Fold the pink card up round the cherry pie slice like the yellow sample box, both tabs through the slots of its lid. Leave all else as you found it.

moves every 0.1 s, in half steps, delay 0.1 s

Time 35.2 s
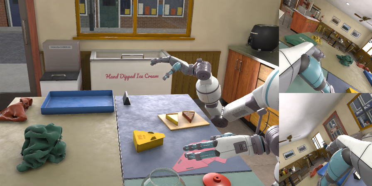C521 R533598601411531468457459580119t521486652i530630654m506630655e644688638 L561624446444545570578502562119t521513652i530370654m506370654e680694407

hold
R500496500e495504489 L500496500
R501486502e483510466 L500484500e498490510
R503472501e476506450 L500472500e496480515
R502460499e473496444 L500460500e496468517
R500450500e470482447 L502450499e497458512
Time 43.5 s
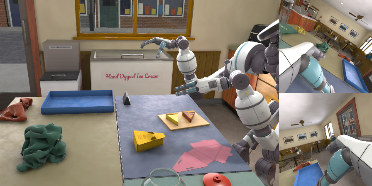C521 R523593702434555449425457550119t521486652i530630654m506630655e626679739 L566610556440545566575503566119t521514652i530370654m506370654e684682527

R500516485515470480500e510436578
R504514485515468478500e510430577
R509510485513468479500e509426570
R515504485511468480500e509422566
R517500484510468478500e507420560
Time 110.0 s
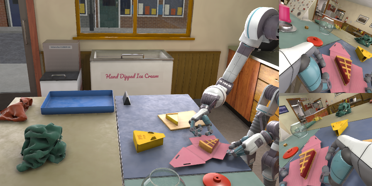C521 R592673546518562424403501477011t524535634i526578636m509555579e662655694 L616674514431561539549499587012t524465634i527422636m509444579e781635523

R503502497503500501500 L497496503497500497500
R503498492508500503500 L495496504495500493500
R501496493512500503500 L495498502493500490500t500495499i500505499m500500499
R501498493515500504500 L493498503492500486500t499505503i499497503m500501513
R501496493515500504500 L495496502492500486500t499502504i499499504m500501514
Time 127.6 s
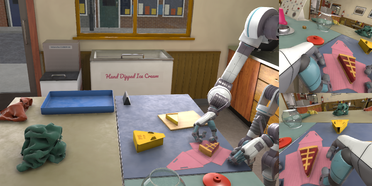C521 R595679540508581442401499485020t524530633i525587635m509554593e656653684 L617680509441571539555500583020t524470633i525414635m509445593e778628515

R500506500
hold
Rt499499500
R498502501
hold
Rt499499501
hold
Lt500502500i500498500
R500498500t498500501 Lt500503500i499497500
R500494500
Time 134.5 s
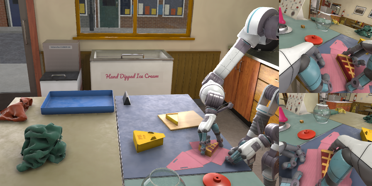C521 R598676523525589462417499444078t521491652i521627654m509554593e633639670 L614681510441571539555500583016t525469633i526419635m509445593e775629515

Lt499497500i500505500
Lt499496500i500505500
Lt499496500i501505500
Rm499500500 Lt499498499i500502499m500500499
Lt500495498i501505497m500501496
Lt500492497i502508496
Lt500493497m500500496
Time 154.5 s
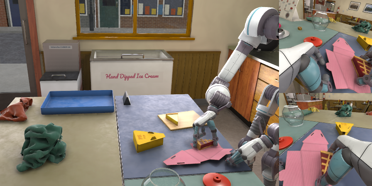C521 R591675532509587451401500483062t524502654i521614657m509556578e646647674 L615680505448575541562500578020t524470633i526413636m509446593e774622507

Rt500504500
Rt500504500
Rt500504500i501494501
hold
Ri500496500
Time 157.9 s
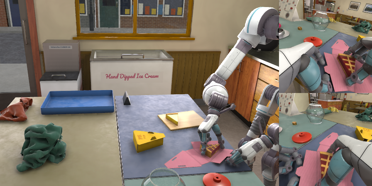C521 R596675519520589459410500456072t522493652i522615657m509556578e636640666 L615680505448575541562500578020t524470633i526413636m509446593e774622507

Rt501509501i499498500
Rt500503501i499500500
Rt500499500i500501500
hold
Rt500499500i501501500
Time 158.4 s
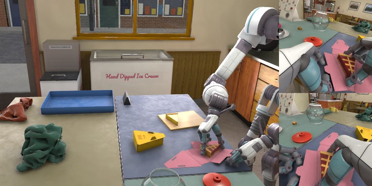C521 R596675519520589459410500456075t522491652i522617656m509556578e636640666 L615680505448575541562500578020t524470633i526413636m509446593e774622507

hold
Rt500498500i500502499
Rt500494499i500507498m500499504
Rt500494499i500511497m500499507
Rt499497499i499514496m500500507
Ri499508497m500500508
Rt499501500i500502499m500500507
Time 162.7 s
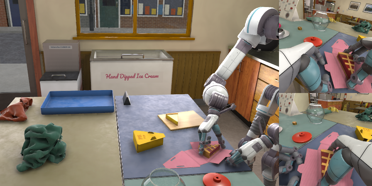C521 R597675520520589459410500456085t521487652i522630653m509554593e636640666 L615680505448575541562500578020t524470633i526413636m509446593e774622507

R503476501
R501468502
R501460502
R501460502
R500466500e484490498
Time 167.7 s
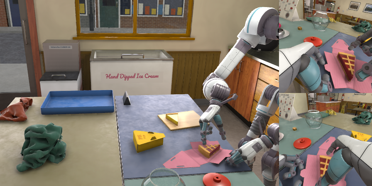C521 R597663522519588457409500459067t521496654i522613655m509554593e635639669 L615680505448575541562500578020t524470633i526413636m509446593e774622507

R500504535490516498500t500510500i500490492
R500506535490516498500t500509499i501490487
R500506535490516498500t500509495i502491484
R500508535490516498500t501510488i502491489
R498506536491516500500t502510483i501497494e529518531
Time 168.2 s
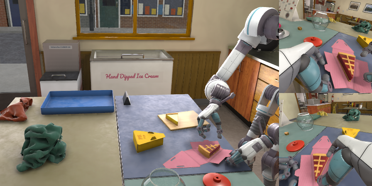C521 R597664531515583447404499472042t522512652i523595641m509554593e643646678 L615680505448575541562500578020t524470633i526413636m509446593e774622507

R500506535491516500500t502509485i501497498e529516531
R499506533490516498500t501509491i500496499
R500506530492514497500t500504497
R500506526493512499500i500498500
R499502522493510499500
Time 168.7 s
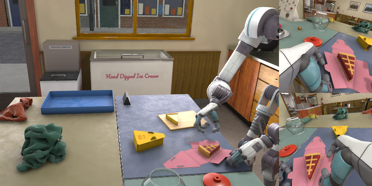C521 R596665540508578439401499486023t524527634i525587635m509554593e651650686 L615680505448575541562500578020t524470633i526413636m509446593e774622507

R499504518496508500500t500502500
R499504513497506499500i500499500
R500502509497504499500t501504499i501496499m500500498
R500500504t501500499i500500501m499500500
R501504502500502500500t501501500i500501501m500500501
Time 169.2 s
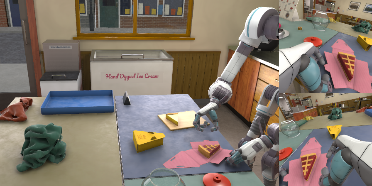C521 R595666545504575435400500493019t524530633i526585634m509554592e656653689 L615680505448575541562500578020t524470633i526413636m509446593e774622507

R500508500m500500501
R502514499498500501500i500501500 L500502500
R501520497
R501528497497500499500 L497502499499502498500
R499530498496500500500e509502505
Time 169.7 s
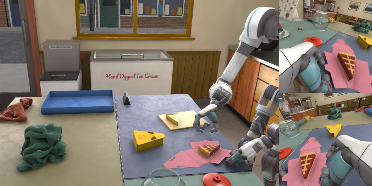C521 R596669545504575434400500494020t525530633i525587635m509554593e658653689 L615680505448575541562500578020t524470633i526413636m509446593e774622507

R499534498496500500500e507502506 L499500498
R499532498
R501530497497500499500
R501524497496500500500
R501520497
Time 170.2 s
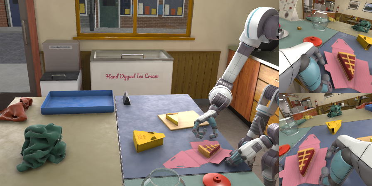C521 R595677544504573432400500494020t525530633i525587635m509554593e660654690 L615680505449576541563500578020t524470633i526413636m509446593e773621507

R500514500
R500506500
R500504500
hold
hold
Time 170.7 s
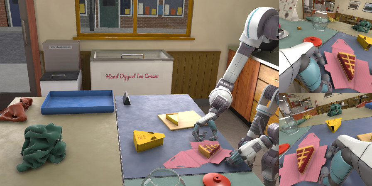C521 R596680543504572431400500494020t525530633i525587635m509554593e662655690 L615680505449576541563500578020t524470633i526413636m509446593e773621507

R499500498 L498502501
R498500495503500501500 L497502503
R497502493 L495502504
R498502490504502500500 L493502505
R499504492 L493502505
R501500493t499500500 L495500504
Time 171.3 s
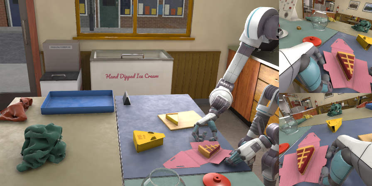C521 R595681542504573432400500494020t525530633i525587635m509554593e661655688 L614681506449576541563500578020t524470633i526413636m509446593e772622507

R502500495 L497500503
R500498496t499499500 L497498503501500502500
R500496496 L497496503
R500492496 L497494503501500502500t501500501
R502490495497500499500 L497492503503500501500
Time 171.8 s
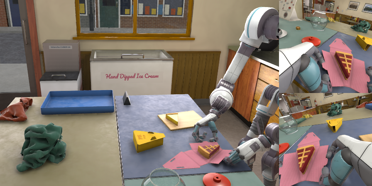C521 R595680541504574433400500494020t523530633i525587635m509554593e661655686 L613680507449575542563500578020t524470633i526413636m509446593e772623508

R502488495t501499501 L495490504503500503500
R501488493496500500500e493498499 L494488507503500503500
R500488489e493498499 L494486507504500505500
R500488489496500500500e498500495 L492486508
R501488488496500500500t501499500 L492488508502498504500t500501500
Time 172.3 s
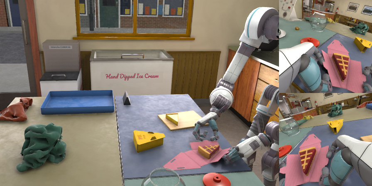C521 R595677539504572431400500494020t524530633i525587635m509554593e660654686 L612677508447573544563500577020t524470633i526413636m509446593e772622507

R501488488496500500500e494496496 L491488508504498505500
R501490487496500500500e484494498 L491490508504500505500
R499492487496500500500t500501500e480492500 L488490507504500505500
R501498488496500500500e483494501 L489496509503500503500
R501492487496500500500e489496496 L489494509503500503500
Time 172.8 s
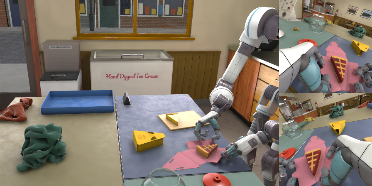C521 R596674535505569428400500494021t525529633i525587635m509554593e657653685 L609674511444569546563499578020t524470633i526413636m509446593e770624509

R502494484496500500500e496498491 L491494510502500504500
R503496486e501500488 L491496510
R501496487 L491496508
R500496489 L492496508
R501500493 L496500506
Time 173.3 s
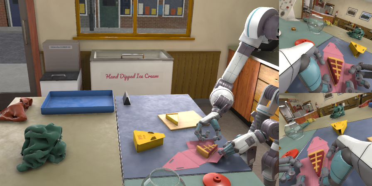C521 R596672531504567426400500494020t525530633i525587635m509554593e657653682 L606673513442567547563500578020t524470633i526413636m509446593e769626510

R501500497
R501500502
R499502512 L508502492
R499508522502500499500 L515506485499500498500
R499510527506500499500 L520510480496500495500e512480484
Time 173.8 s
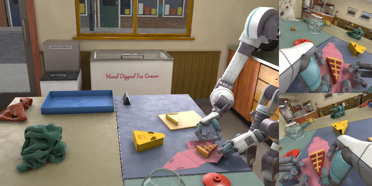C521 R596673532504567426400500494020t525530633i525587635m509554593e657653683 L607673512443567546563500578020t524470633i526413636m509446593e770625510

R497508528509500500500e505502515 L520510480495500493500e512480482
R497506528512500501500e506502513 L522508480492500492500
R498508529513500501500 L522508480492500491500
R497492528512500501500 L518492481492500491500
R498482525509500500500 L519482483494500492500
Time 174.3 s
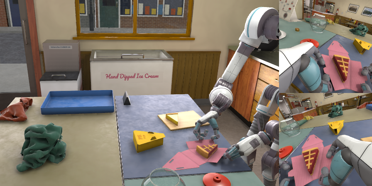C521 R595675540504574433400500494020t525530633i525587635m509554593e657653688 L613675507447574542563500578020t524470633i526413636m509446593e773620506

R497474519509500500500 L514474487495500493500
R499470513509500500500 L509470492493502494500
R500468509510500502500 L508466492492502492500
R499466507512500501500 L505466496492500492500
R499468503511500500500e474488492 L503468497495500493500
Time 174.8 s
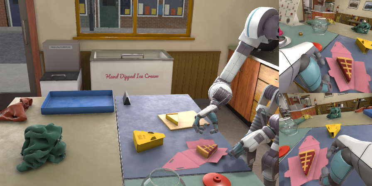C521 R595668545503579439400499494020t525530633i525587635m509554593e653651687 L616668504452579538563501578020t524471633i526413636m509446593e774615502

R501474502508500499500 L502474499495500493500
R498484501504500500500 L501484497
hold
hold
L498498501
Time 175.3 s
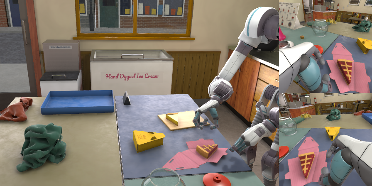C521 R595663545503582443400499494020t525530633i525587635m509554593e650650686 L617663504455582535563501578020t524471633i526413636m509446593e773614501

hold
hold
hold
L498500501
hold
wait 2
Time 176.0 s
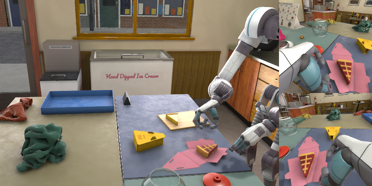C521 R595663545503582443400499494020t525530633i525587635m509554593e650650686 L616663504455582535563501578020t524471633i526413636m509446593e773614501

R498504501500498500500 L501504502
R496510500 L499510503501498502500
R491518500497496499500 L494520507501496502500
R487526499496494500500 L491526508503494501500
R480534500496492500500 L490532511503492503500
R480538500496490500500 L490538513502490504500
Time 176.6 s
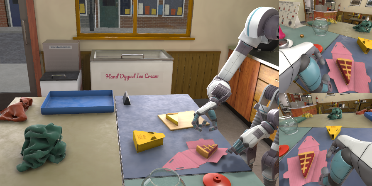C521 R593668545505581441400499491020t525530633i525587635m509554593e649649688 L615668505453581535560500580020t524471633i526413636m509446593e772619505

R480536500496492500500 L492538512502490504500
R485532500496492500500 L491532510502492504500e495528524
R488528499 L492528508
R494526496497498499500 L493526505501498502500
R498522495e497498499 L494524507
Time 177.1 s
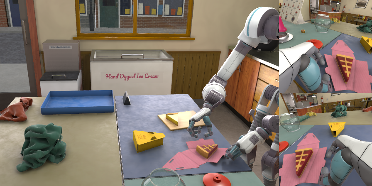C521 R589676545509579440401499484020t525530633i525587635m509554593e648649691 L613676508449579533555501583020t524471633i526413636m509446593e771625510

R500520496e499500498 L495522504
R501514493 L495514504
R503508492 L493508505
R501500493 L493500505
R502498495 L495498504
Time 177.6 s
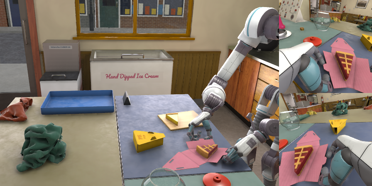C521 R589680543510579439401500484020t525530633i525587635m509554593e648649689 L611680509448579533555501583020t524471633i526413636m509446593e769628513

R502496495 L495496504
R501492493 L495494504
R501490493t500499500 L495492504
R501492493 L495490504
R501492493 L495490504
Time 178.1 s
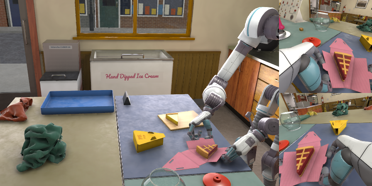C521 R589679542510579439401500484020t524531633i525587635m509554593e648649688 L610679510448579534555501583020t524470633i526413636m509446593e768628513

R502492495 L495492504
R500494496 L495494504
R500496496
Rt500498501
hold
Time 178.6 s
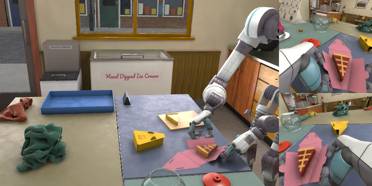C521 R589677540510579439401500484020t524530633i525587635m509554593e648649687 L609677511448579534555501583020t524470633i526413636m509446593e767628513

L500500500
hold
hold
L498500501
R501498497 L498498501
R500494496t501500500 L496494502
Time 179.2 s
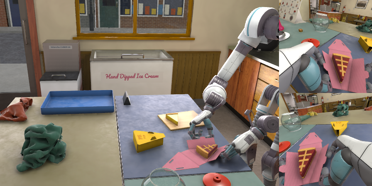C521 R589677540510579439401500484021t524529633i525587635m509554593e648649687 L609677511448579534555501583020t524470633i526413636m509446593e767628513

R501492493 L495492502
R501492493 L493492505
R501494493 L493494505
R502494495 L493492505
R502494495 L495492504
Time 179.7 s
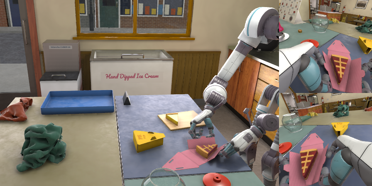C521 R590675538510579439401500484021t524530633i525587635m509554593e648649685 L607675512448579534555501583020t524470633i526413636m509446593e766629513

R502494495 L495494504
R500496496 L497496503t501500501
hold
R499500498 Lt501500500
L498500501
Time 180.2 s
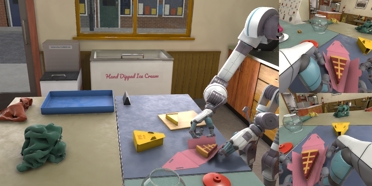C521 R590674537510579439401500484021t524530633i525587635m509554593e648649684 L607674512448579533555501583020t524470634i526413636m509446593e765629513

hold
hold
hold
R502498499
R501498497 L499498503
R501496493t500500499 L495496504t500501500
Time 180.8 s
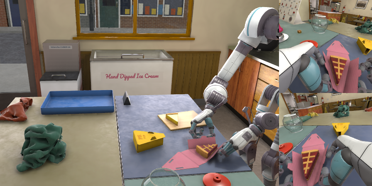C521 R590674537510579439401500484021t524530633i525587635m509554593e648649684 L606674512448579534555501583020t524470633i526413636m509446593e765629513

R502496490 L492496506
R502496490 L490496507
R502496490t500500501 L492496506
R501494488 L492496508
R501496488 L492496508
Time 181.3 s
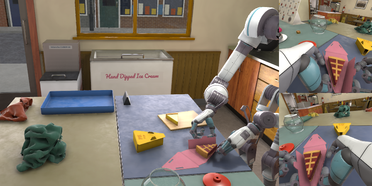C521 R590673535510579439401500484020t524530633i525587635m509554593e648649682 L604673514448579533555501583020t524470633i526413636m509446593e763629513

R502498490 L492498506
R501500493e492496497 L495500502
Re493496499 L497500503
hold
R502500504t501499500 L502500499
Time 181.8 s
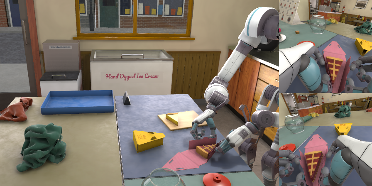C521 R591672533510579439401500484020t524530633i525587635m509554593e647648680 L603672515448579534555501583020t524470633i526413636m509446593e761630514

R501502506 L507502495
R499504512 L509504492
R496506515 L513506490
R496508517 L515508489
R496508517 L515510489
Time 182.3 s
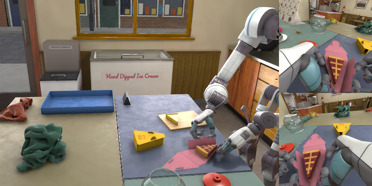C521 R590673536510579439401500484021t525529633i525587635m509554593e647648682 L605673513448579533555501583020t524471633i526413636m509446593e763630513

R496510517 L513512490e511494495
R496514517 L513514490e511494495
R496516517 L511514491e510496498
R498516516 L511516491e510498498
R497512514 L511512491
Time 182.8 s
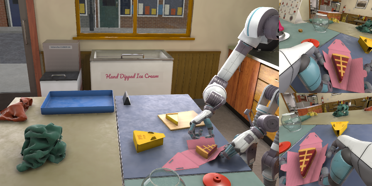C521 R589676540510579439401500484021t525529633i525587635m509554593e648649686 L609676511448579534555501583021t524471633i526413636m509446593e767628513

R497510514 L513510490
R496496515 L513496490
R496488517 L513488490
R497478512503500501500 L509476492499498498500
R499468507504498500500 L507468495498500496500
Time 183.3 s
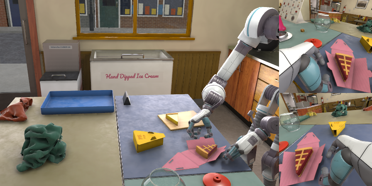C521 R588676544509579439401499484021t525529633i525587635m509554593e648649690 L612676508448579533555501584021t524471633i526413636m509446593e770627511

R498456505504498500500e477486502 L505456496496500495500
R499450507505500502500e476486500 L505452496496500495500
R498456505505500502500 L503456497498500496500
R500468504504500500500 L503468497498500496500
R499480503 L502480499
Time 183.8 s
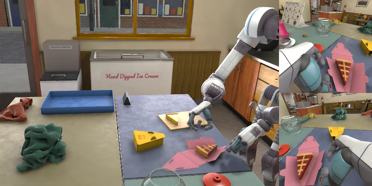C521 R588665546509582443401499484021t525529633i525587635m509554593e643646690 L614665507451582531554501584021t524471633i526413636m509446593e770622507

R500490500502500499500 L500490500
hold
L500498500
R500500500
hold
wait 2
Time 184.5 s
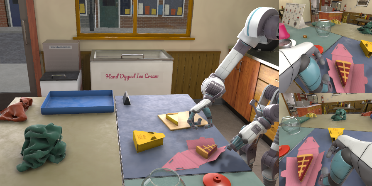C521 R588663546509582443401499484021t525529633i525587635m509554593e642646690 L614663507452582531555501584021t524471633i526413636m509446593e770621506

hold
L502500499
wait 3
B504500500
B515500500
B527500500
